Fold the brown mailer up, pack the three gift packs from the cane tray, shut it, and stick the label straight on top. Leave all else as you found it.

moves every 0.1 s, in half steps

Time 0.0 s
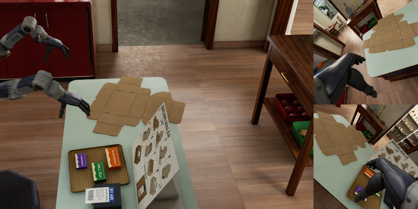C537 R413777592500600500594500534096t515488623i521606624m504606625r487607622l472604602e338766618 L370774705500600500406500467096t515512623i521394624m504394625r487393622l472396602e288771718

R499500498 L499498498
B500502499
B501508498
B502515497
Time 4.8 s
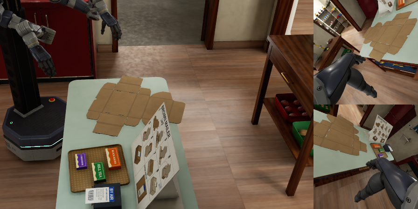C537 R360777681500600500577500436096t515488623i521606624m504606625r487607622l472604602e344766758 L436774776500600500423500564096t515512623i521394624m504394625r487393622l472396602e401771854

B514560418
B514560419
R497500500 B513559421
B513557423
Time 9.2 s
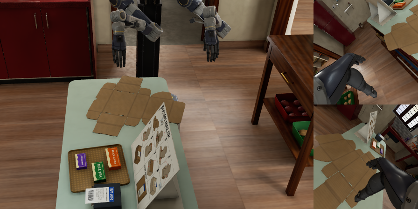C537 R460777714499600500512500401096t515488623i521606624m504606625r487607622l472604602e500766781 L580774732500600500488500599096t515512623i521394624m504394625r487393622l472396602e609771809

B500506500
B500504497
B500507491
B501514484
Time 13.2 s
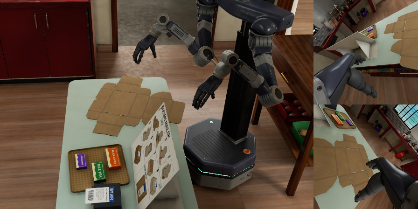C537 R493777715500600501418500443096t515488623i521606624m504606625r487607622l472604602e572766713 L564774618500600501582500557096t515512623i521394624m504394625r487393622l472396602e647771630

B514535496
B509523497
B504510499
hold
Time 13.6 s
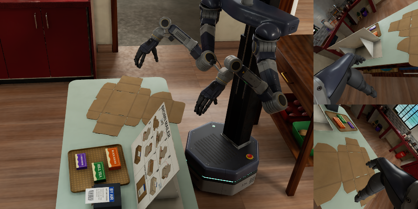C537 R495777707500600501418500443096t515488623i521606624m504606625r487607622l472604602e574766702 L566774609500600501582500557096t515512623i521394624m504394625r487393622l472396602e648771618

hold
hold
hold
hold
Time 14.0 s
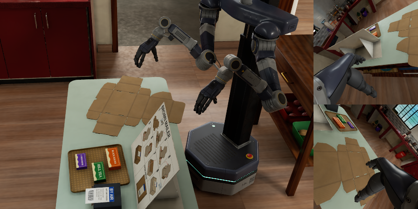C537 R495777708500600500418500443096t515488623i521606624m504606625r487607622l472604602e574766702 L565774610500600500582500557096t515512623i521394624m504394625r487393622l472396602e648771619

hold
hold
hold
hold
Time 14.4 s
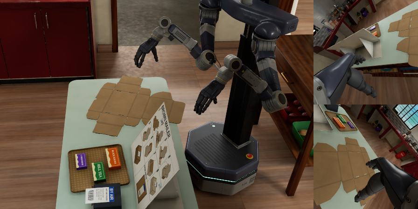C537 R495777708500600500418500443096t515488623i521606624m504606625r487607622l472604602e574766702 L565774610500600500582500557096t515512623i521394624m504394625r487393622l472396602e648771618

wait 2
R497498507501498502500
R492498513502494506500
R487498517501492509500e484514512
R484496522503488510500e476518515
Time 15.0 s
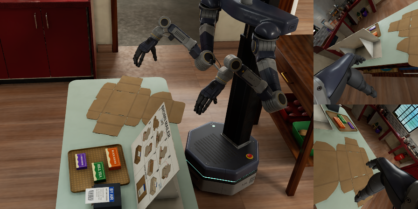C537 R493777710496600502420498440096t515488623i521606624m504606625r487607622l472604602e572768703 L566774610500600500582500557096t515512623i521394624m504394625r487393622l472396602e648771618

R480496527505484514500e471520518
R479494532507482517500e469524522
R477494536510480520500e467528529
R474494543511476522500e463532534
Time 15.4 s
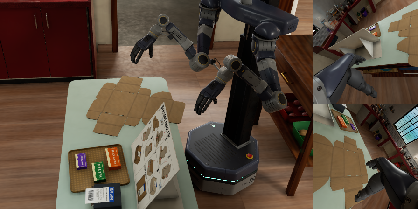C537 R487775716483598506430492429096t515488623i521606624m504606625r487607622l472604602e565773708 L565774610500600500582500557096t515512623i521394624m504394625r487393622l472396602e648771618

R475494547515472524500e462532540
R477496551519468526500e464536546
R480496554521466529500e465538554
R484496556522462531500e469540559
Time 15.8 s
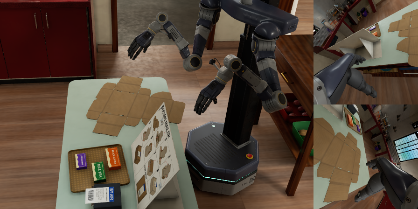C537 R481774727461591512451491413096t515488623i521606624m504606625r487607622l472604602e557781718 L565774610500600500582500557096t515512623i521394624m504394625r487393622l472396602e648771618

R488498555525460531500e472540564
R493498552528458532500e477540568
R494488539524456534500e481534570
R495470513516458533500e481526566
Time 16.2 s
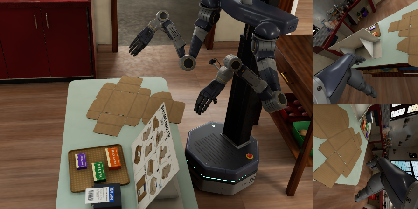C537 R478772738435575511483500401096t515488623i521606624m504606625r487607622l472604602e551789733 L565774610500600500582500557096t515512623i521394624m504394625r487393622l472396602e648771618

R496452481504466529500e476514556
R499442457494472522500e472506547
R503442449492476516500e470500544
R505450452491480511500e473500544
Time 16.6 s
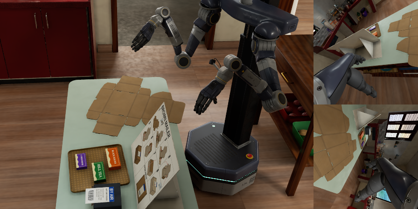C537 R477760729422562494506499400096t515488623i521606624m504606625r487607622l472604602e545791744 L565774610500600500582500557096t515512623i521394624m504394625r487393622l472396602e648771618

R504466458493482507500e477502551
R502482464495486503500e482504554
R501496470496488501500e489506557
R503506473495490496500e493506559
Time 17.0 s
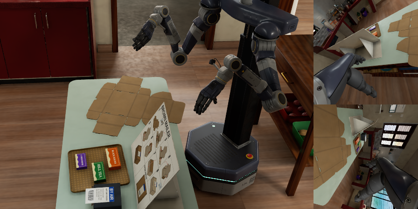C537 R477755720421560483518495402096t515488623i521606624m504606625r487607622l472604602e541792756 L565774610500600500582500557096t515512623i521394624m504394625r487393622l472396602e648771618

R506516474494490492500e499504560
R510526476495490489500e503504559
R514534478496492484500e505504558
R516540478496492481500e508502556
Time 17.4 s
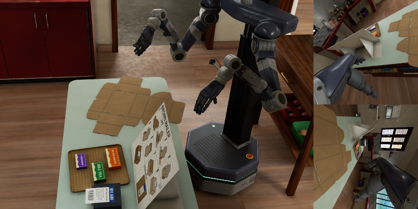C537 R479761714429566476523490403096t515488623i521606624m504606625r487607622l472604602e541793770 L565774610500600500582500557096t515512623i521394624m504394625r487393622l472396602e648771618

R519546482495494479500e511502553
R522550486493494476500e515502551
R526552489493496473500e518502549
R527552490492498471500e518500546
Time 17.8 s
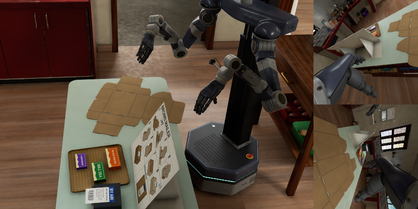C537 R485773710443577471524482405096t515488623i521606624m504606625r487607622l472604602e544793781 L565774610500600500582500557096t515512623i521394624m504394625r487393622l472396602e648771618

R529552492493498470500e520500542
R528552495493500470500e520498538
R529550496493502470500e523500535
R532548497493504470500e523500533
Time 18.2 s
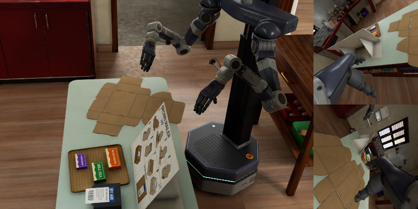C537 R492785708462586467518472406096t515488623i521606624m504606625r487607622l472604602e549793790 L565774610500600500582500557096t515512623i521394624m504394625r487393622l472396602e648771618

R530544498492504471500e521500529
R530540501493504473500e519498526
R528534502494504475500e518498522
R526530501495504476500e516498518
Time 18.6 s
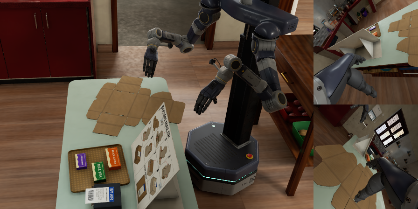C537 R499795708480591463508464407096t515488623i521606624m504606625r487607622l472604602e554793796 L565774610500600500582500557096t515512623i521394624m504394625r487393622l472396602e648771618

R524528500494504477500e514498517
R522524499496504481500e515498514
R517520500496504484500e513498511
R516516501495504486500e510498510
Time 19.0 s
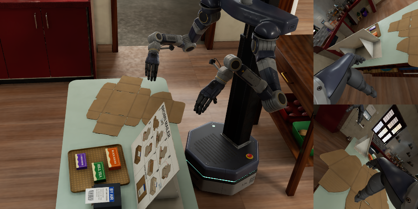C537 R504800707493592461499460408096t515488623i521606624m504606625r487607622l472604602e557793799 L565774610500600500582500557096t515512623i521394624m504394625r487393622l472396602e648771619

R513512501497502490500e506500508
R510508500500502493500e502500503
R506504501499502496500e501500502
hold
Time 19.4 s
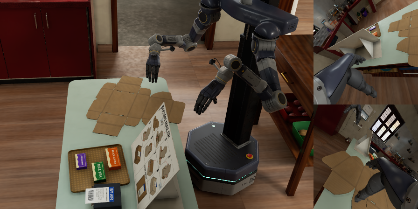C537 R506803707498591459495459409096t515488623i521606624m504606625r487607622l472604602e559793800 L565774610500600500582500557096t515512623i521394624m504394625r487393622l472396602e648771618

hold
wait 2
R504498502
hold
hold
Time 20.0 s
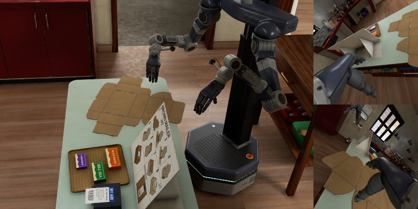C537 R506803707498591459495459409096t515488623i521606624m504606625r487607622l472604602e559793800 L565774610500600500582500557096t515512623i521394624m504394625r487393622l472396602e648771618

hold
R501502502t500506501i500494501m500493500r500493500l500495503 L476520542496502505500t500494501i500506501m500507500r500507500l500505503
R501506502t500512501i500488501m500488500r500488500l500491505 L451540579494504512500t500489501i500512501m500512500r500512500l500509505
R500508503t500512501i500486501m500488500r500488500l501491504 L443546595492506513500t500488501i500514501m500512500r500512500l501509504e469540529
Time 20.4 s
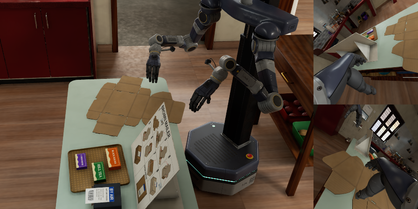C537 R506804707498591459495459409084t515497624i521596626m504597625r488597622l472598606e559793800 L558780621495600497583506555084t515503624i521404626m504403625r488403622l472402606e645775621

R500508503t500512500i500489500m500488500r500488500l501490504 L442544594492506513500t500488500i500511500m500512500r500512500l501510504e468534528
R503508500t500512500i500489500m500488500r500488500l500492503 L437544584492506513500t500488500i500511500m500512500r500512500l500508503e463530527
R503508500t500504500i500499500m500499500r500494500 L431544569494506512500t500496500i500501500m500501500r500506500e461526525
R501508502t501515500i500493500m500496500r500495500l500494501 L420542540495506513500t500485500i500507500m500504500r500505500l500506501e460516519
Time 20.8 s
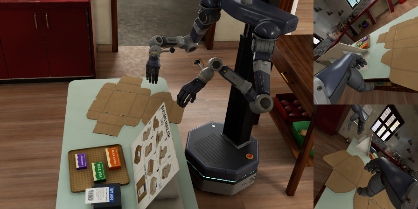C537 R506805708498591459495459409064t515508624i521586626m504588625r488585622l472588609e561794800 L542790637485599492585517550064t515492624i521414626m504412625r488414622l472412609e637782627

R501508502t500502500i500499500m500499500 L406540513495506513500t500498500i500501500m500501500e455506510
R502506499t500513499i500492500m500494500 L398538495494506512500t501487499i500508499m500506499e451496503
R502506499t499497500i500499500m500497500 L395534487492506513500t500503500i500501500m500503500e448490503
R503508500 L392534484493504515500e445488505
